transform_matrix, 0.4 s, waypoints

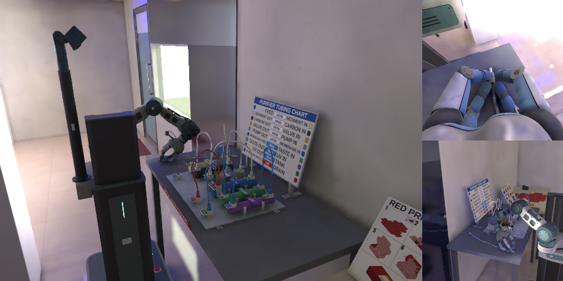R 165 -316 20, 26 66 -71, 47 -73 -50, 17, tips 0 -19 157, 19 0 158, 0 17 157, -17 0 157. Base. Camera -1597 119 728, 87 -37 -32, -40 -92 -2
matrix: 0.842 0.471 0.264 0.165 0.202 -0.728 0.655 -0.316 0.501 -0.498 -0.708 0.020; gripper: 0.017; thumb: 0.000 -0.019 0.157; index: 0.019 0.000 0.158; middle: 0.000 0.017 0.157; ring: -0.017 0.000 0.157
base: 0.000 0.000 0.000

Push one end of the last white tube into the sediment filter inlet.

matrix: 0.841 0.471 0.264 0.166 0.202 -0.728 0.656 -0.317 0.501 -0.498 -0.707 0.016; gripper: 0.005; thumb: 0.000 -0.012 0.157; index: 0.009 0.000 0.157; middle: 0.000 0.012 0.157; ring: -0.012 0.000 0.157
